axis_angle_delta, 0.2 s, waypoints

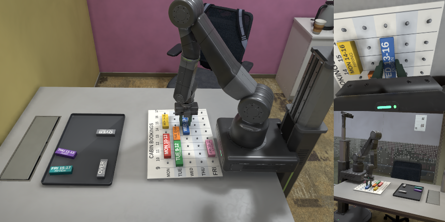R 310 -187 31, 0 0 -100, -100 -5 0, 31. Base. Camera 400 793 932, 0 -77 -64, -100 -1 1

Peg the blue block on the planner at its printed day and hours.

position: 0.1 0.0 0.0; rotation: 0.83 -0.55 0.07 0.1; gripper: 4.2
base: 0.0 0.0 0.0
